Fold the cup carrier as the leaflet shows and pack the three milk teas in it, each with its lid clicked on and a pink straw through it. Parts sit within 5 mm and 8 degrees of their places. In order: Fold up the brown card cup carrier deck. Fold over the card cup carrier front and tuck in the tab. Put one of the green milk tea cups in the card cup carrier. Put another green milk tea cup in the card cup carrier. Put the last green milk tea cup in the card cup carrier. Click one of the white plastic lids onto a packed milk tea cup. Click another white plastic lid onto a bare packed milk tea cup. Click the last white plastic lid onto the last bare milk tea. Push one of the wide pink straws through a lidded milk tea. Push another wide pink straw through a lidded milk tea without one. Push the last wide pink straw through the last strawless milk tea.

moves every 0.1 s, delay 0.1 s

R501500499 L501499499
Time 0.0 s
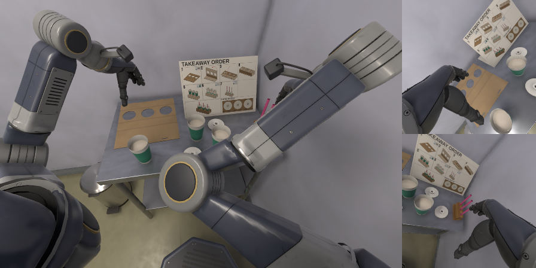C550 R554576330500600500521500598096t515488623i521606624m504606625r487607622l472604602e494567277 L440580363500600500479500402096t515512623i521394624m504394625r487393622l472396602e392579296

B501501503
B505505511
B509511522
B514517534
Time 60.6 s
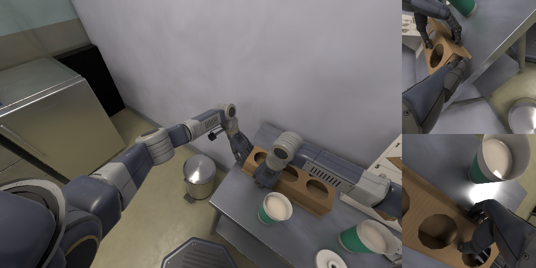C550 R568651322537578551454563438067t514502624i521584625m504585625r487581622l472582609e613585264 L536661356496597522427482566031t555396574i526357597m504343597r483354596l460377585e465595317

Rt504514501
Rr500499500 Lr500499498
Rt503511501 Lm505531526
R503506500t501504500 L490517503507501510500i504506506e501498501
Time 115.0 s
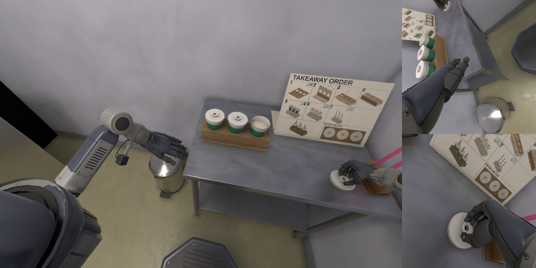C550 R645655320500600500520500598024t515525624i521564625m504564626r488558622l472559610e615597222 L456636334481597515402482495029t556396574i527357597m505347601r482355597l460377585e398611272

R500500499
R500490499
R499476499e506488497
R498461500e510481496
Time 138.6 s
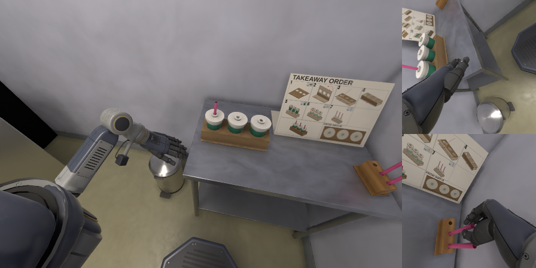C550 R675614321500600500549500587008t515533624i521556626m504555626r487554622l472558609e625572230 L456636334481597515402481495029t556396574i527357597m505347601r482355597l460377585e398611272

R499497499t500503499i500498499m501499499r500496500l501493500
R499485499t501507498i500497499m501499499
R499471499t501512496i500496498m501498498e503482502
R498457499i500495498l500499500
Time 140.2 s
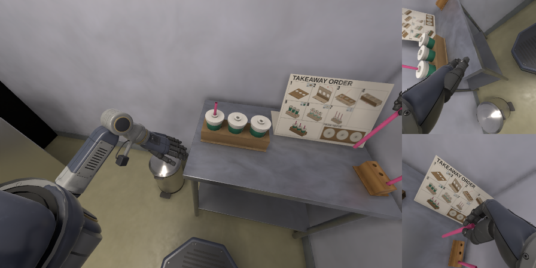C550 R638575337500600500528500596003t515536624i521553625m504553626r487547622l473549609e625551239 L456636334481597515402481495029t556396574i527357597m505347601r482355597l460377585e398611272

R450498521500491500500e496499521
R450500521500491501500t500509498m500495498e494498524
R451500521500491501500i499495498e493498524
R450498522501491500500i499495498e491498528
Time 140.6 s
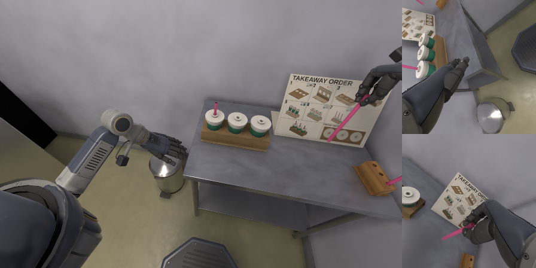C550 R617575347500600500515500599003t516536624i522553626m504553626r487547622l473549609e623550248 L456636334481597515402482495029t556396574i527357597m505347601r482355597l460377585e398611271

R450499521501491500500t500510497i499494498m501494497e489496530
R450499521500491500500e487496530
R451499521500491500500e485496531
R451499521501491500500e483498532
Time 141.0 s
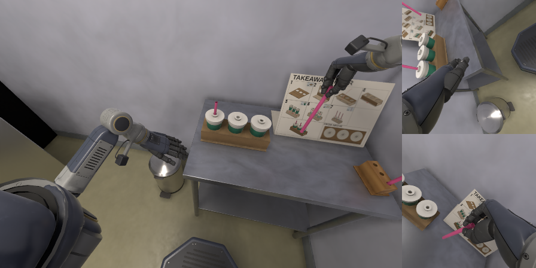C550 R595575357500600500501500600002t515536624i521552626m504553626r487547622l473549609e619548260 L456636334481597515402481495029t556396574i527357597m505347601r482355597l460377585e398611271

R451499521501492500500e481497531
R451499521500492500500
R451499521500491501500
R451499521501491501500
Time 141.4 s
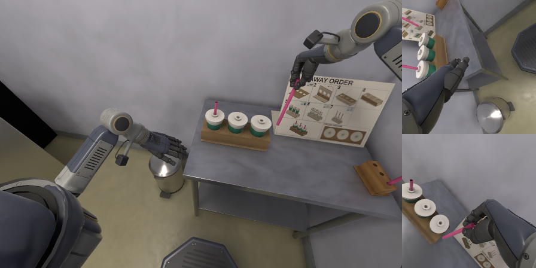C550 R573575367500600500488500599002t515536624i521552626m504553626r487547622l473549609e610547274 L456636334481597515402481495029t556396574i527357597m505347601r482355597l460377585e398611271

R451499521501491500500e470497530
R451499520500491500500e466495530
R452500519501492500500e466498527
R461506516501493500500
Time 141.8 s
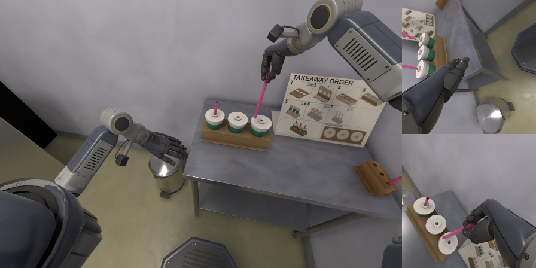C550 R552574377500600499474501597002t515536624i521552626m504553626r487547622l473549609e597546287 L456636333481597515402482495029t556396574i527357597m505347601r482355597l460377585e398611271

R474510511501495500500
R488507505
hold
hold
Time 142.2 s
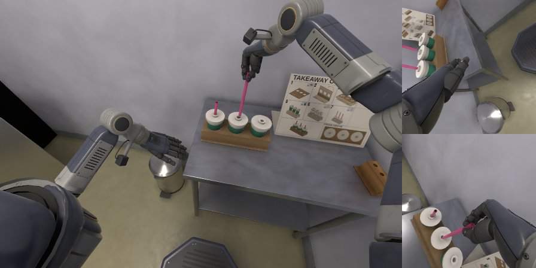C550 R539578382500600500467500594002t515536624i521552626m504553626r487547622l473549609e589548294 L456636333481597515402482495029t556396574i527357597m505347601r482355597l460377585e399611271

hold
hold
hold
hold
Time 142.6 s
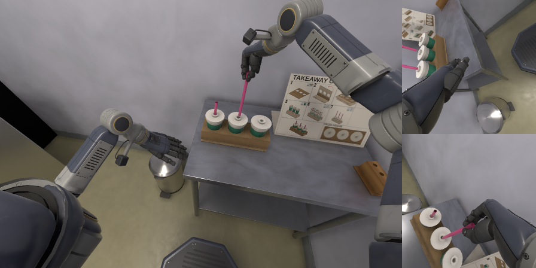C550 R539578382500600500467500594002t515536624i521552626m504553626r487547622l473549609e589548294 L456636333481597515402482495029t556396574i527357597m505347601r482355597l460377585e398611271

R501500498
hold
hold
R501499498
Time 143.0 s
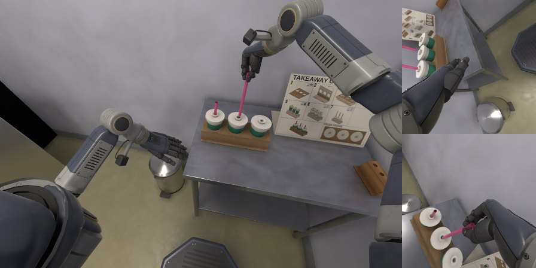C550 R539578382500600500467500594002t515536624i521552626m504553626r487547622l473549609e589548294 L456636333481597515402482495029t556396574i527357597m505347601r482355597l460377585e398611271

hold
R501500497501500500500
R500501494503500501500
R501503493504500501500
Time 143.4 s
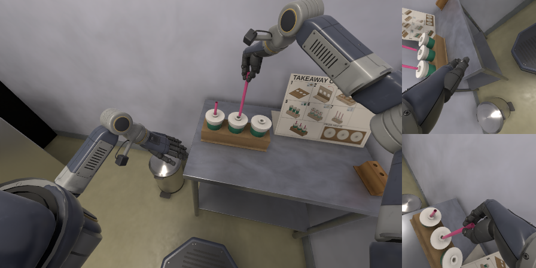C550 R540578382500600501467499594002t515536624i521552626m504553626r487547622l473549609e590548293 L456636333481597515402482495029t556396574i527357597m505347601r482355597l460377585e398611271

R501503493504500501500
R501503494
hold
Rm501493497
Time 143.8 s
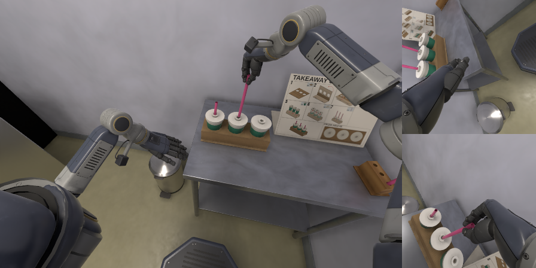C550 R540579380499600506467494594002t515536624i521552626m504553626r487547622l473549609e594550291 L456636333481597515402482495029t556396574i527357597m505347601r482355597l460377585e398611271

hold
hold
R499499499
R498499500
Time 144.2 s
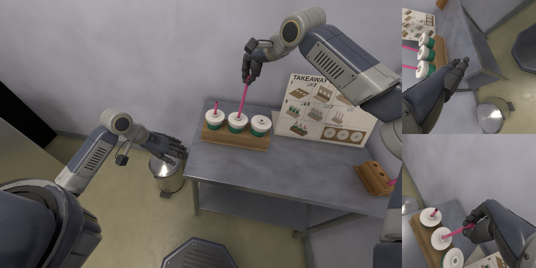C550 R540579380499600506467494594002t516536624i521552626m504554626r487547622l473549609e594550291 L456636333481597515402482495029t556396574i527357597m505347601r482355597l460377585e398611271

R499499500501500500500
hold
hold
R502500500
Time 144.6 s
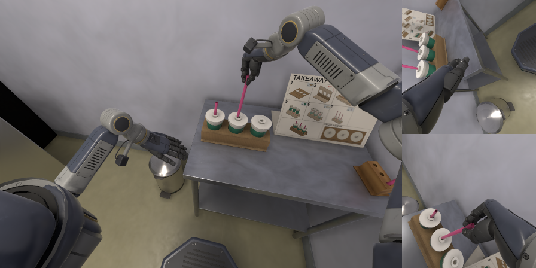C550 R539579380499600506467493594002t516536624i521552626m504554626r487547622l473549609e594550291 L456636333481597515402482495029t556396574i527357597m505347601r482355597l460377585e398611271

R503500501
hold
hold
hold
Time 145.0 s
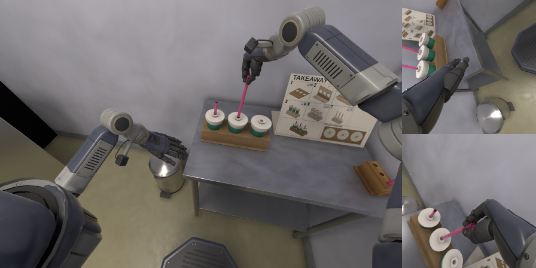C550 R540580381499600506467493594002t516536624i521552626m504554626r487547622l473549609e593550291 L456636333481597515402482495029t556396574i527357597m505347601r482355597l460377585e398611271

R500500498
R501502498m500492496
R501506498
R501508498
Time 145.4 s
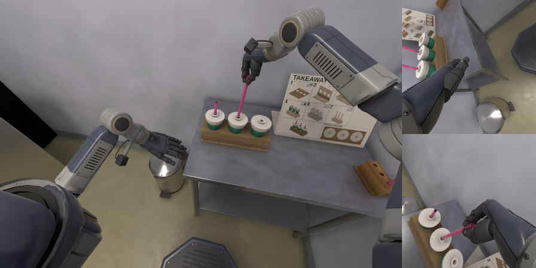C550 R540580381499600506467493594002t516536624i521552626m504553626r487547622l473549609e594551291 L456636333481597515402482495029t556396574i527357597m505347601r482355597l460377585e398611271

R501505498
hold
hold
R500515499e500505501
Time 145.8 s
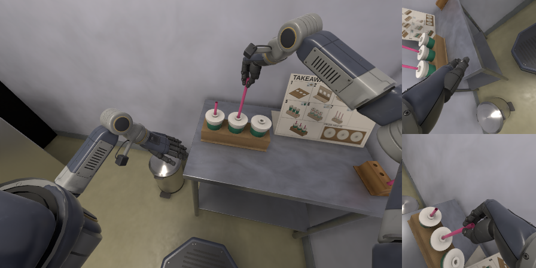C550 R540582380499600506467493594002t516536624i521552626m504553626r487547622l473549609e594552291 L456636333481597515402482495029t556396574i527357597m505347601r482355597l460377585e398611271

R500532498e504514498
R500542498e504521499
R500544498e503524498
R500544497e502523498
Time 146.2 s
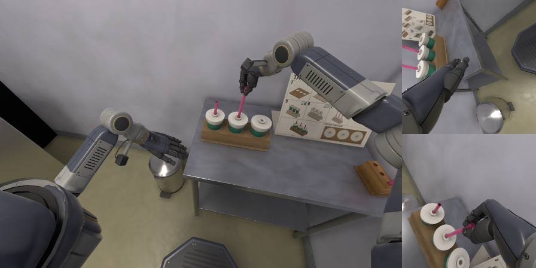C550 R540594380499600506467494594002t516536624i521552626m504553626r487547622l473549609e596557290 L456636333481597515402482495029t556396574i527357597m505347601r482355597l460377585e398611271

R500541497e501521498
R500530498
R500519499
R500508499
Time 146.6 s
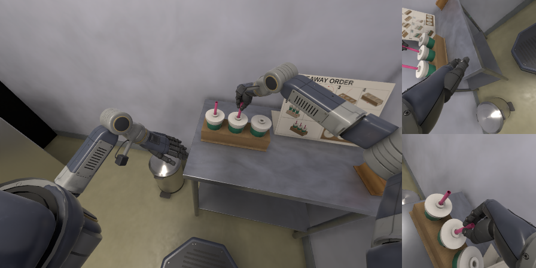C550 R539611380499600506467494594002t516536624i521552626m504553626r487547622l473549609e596566289 L456636333481597515402482495029t556396574i527357597m505347601r482355597l460377585e398611271

hold
hold
R501500499
Rt499508498i499496499m501494497
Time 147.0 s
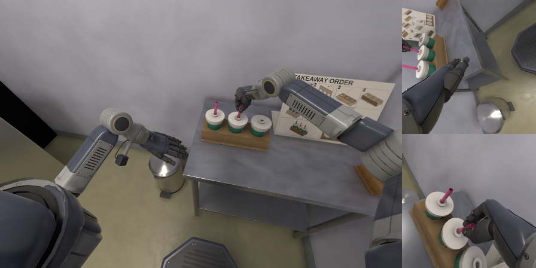C550 R539613380499600507467493594002t516536624i521552626m504553626r487547622l473549609e596567289 L456636333481597515402482495029t556396574i527357597m505347601r482355597l460377585e398611271

R501499499t500503499i500499499m500498499
R500498499t500499500i500501500m500501500r500501500l500501500
R500497499t500498500i500502500m500502500r500503500l500503500
R500494498t500497500i500503500m500503500r500504500l500504500
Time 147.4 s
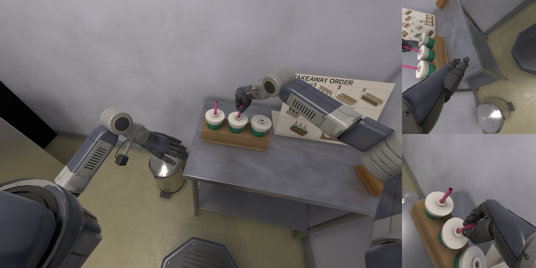C550 R539613380499600506467494594004t515535624i521553626m504554626r487547621l473549609e596567289 L456636333481597515402482495029t556396574i527357597m505347601r482355597l460377585e398611271

R501481498t500496500i500504500m500504500r500505500l500505500
R506470496t500488500i500516500m500512499r500519500l499515500
R521474488500503500500t500486500i500518500m500516499r500523500l499518501e515486489
R538484479499505500500t500490500m500514499e526491478
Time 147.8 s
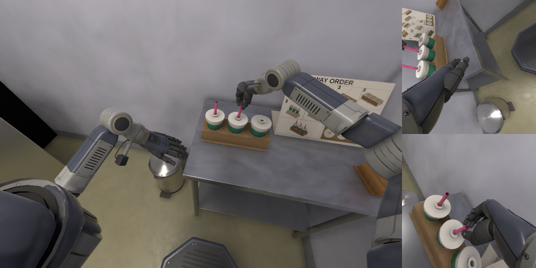C550 R540606379499600507467493594014t515530624i521559626m504559626r487555621l472556609e597564289 L456636333481597515402482495029t556396574i527357597m505347601r482355597l460377585e398611271

R547493475499506501500t500496500l500510500e530499471
R549498474499507501500l501507499e529502468
R549500474499507500500e526503467
R549500475499506499500e523503467
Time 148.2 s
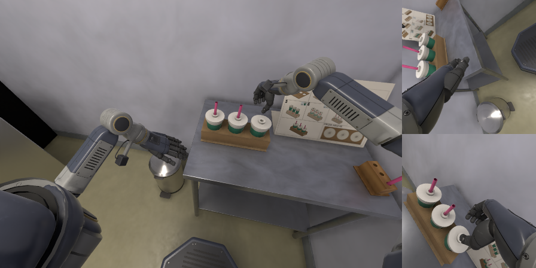C550 R559602370498600506476494597038t515520625i521573626m504573625r487574621l472573610e610562277 L456636333481597515402482495029t556396574i527357597m505347601r482355597l460377585e398611271

R548500475499506500500e520502467
R548500474499507500500e518501466
R548499474499507500500e515504466
R549499474499506500500e512505468
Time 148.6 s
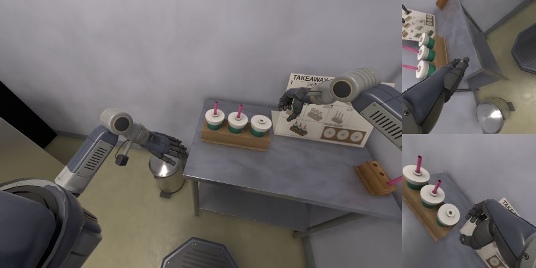C550 R580602359499600505486495599038t515520625i521573626m504573625r487574621l473576609e619563261 L456636333481597515402482495029t556396574i527357597m505347601r482355597l460377585e398611271

R548499475499506500500e510502469
R548500475499507500500e508501470
R548500474499507500500e506503471
R548500474499506500500e504505473
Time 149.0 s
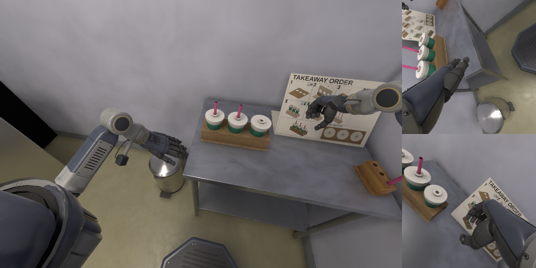C550 R602602348500600504496496600038t515520625i521573626m504573625r487574621l473576609e624565246 L456636334481597515402482495029t556396574i527357597m505347601r482355597l460377585e398611272

R548499475499506500500e503503474
R548499475499507500500e502501476
R548499474499507500500e501501478
R548499474499507500500e500501481
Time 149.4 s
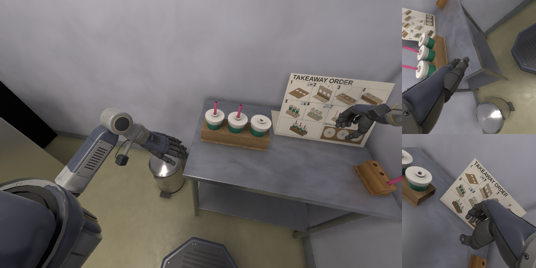C550 R623602338500600503506497600038t515520625i521573626m504573625r487574621l473576609e626566233 L456636334481597515402482495029t556396574i527357597m505347601r482355597l460377585e398611272

R548500475499507500500e499503484
R548500475499506500500e499502486
R548500474499506499500e500499490
R548499475499507499500e500498493
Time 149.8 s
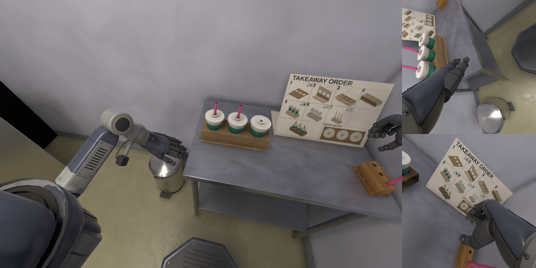C550 R645603327499600502516499599038t515520625i521573626m504573625r487574621l473576609e625567226 L456636334481597515402482495029t556396574i527357597m505347601r482355597l460377585e398611272

R547498475500507500500e500499496
R546499475500507500500e500499498
R541499477499506499500e500497500
R532499482499504499500e501496504
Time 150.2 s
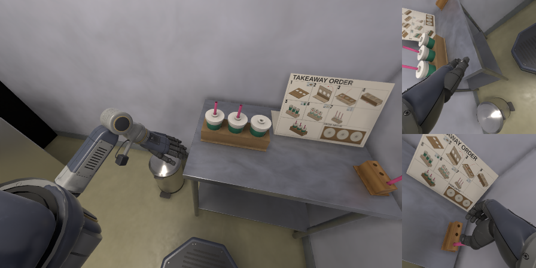C550 R666602316499600501526499597038t515520625i521573626m504573625r487574621l473576609e625567223 L456636334481597515402481495029t556396574i527357597m505347601r482355597l460377585e398611272

R518499490
R505499497500501500500
hold
hold
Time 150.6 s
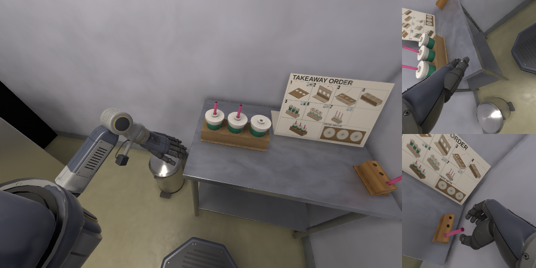C550 R675603311499600500529500596038t515520625i521573626m504573625r487574621l473576609e625566224 L456636334481597515402481495029t556396574i527357597m505347601r482355597l460377585e398611272

hold
hold
R499498499
R498498499
